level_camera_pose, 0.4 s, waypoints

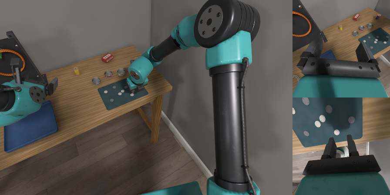R -56 626 588, -16 94 31, 89 0 46, 32. L -399 423 440, -6 32 95, 95 30 -4, 94. Camera 697, 0 77 64, 100 0 0
R486656397484594531589500546032 L400606360494532595595530496094

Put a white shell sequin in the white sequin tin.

R482657396486595529590500543032
